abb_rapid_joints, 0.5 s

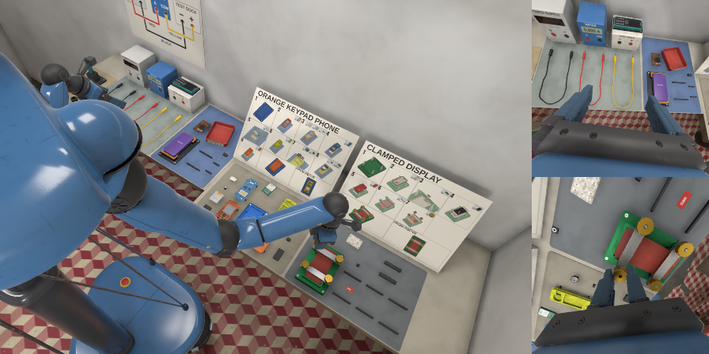R joints 41 25 79 0 -104 -168, 460 -545 878, 0 0 -100, -80 -60 0, 24. L joints 29 -5 138 22 -98 154, 452 329 1029, 64 -7 -77, -11 -99 0, 94. Torso joints 713. Base. Camera -91 -599 1879, 54 27 -80, 54 -84 8
T_ROB_R: MoveAbsJ [40.9,24.6,79.1,0.0,-103.6,-168.0], vmax, fine, tool0;
T_ROB_R: g_MoveTo 24.4;
T_ROB_L: MoveAbsJ [29.4,-5.2,137.7,22.4,-97.6,154.4], vmax, fine, tool0;
T_ROB_L: g_MoveTo 94.0;
Set_torso [712.9];
Set_base [0.0,0.0,0.0];

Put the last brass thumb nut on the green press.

T_ROB_R: MoveAbsJ [40.9,24.5,77.9,0.0,-102.4,-168.0], vmax, fine, tool0;
T_ROB_R: g_MoveTo 12.3;
Set_base [0.0,0.1,0.0];
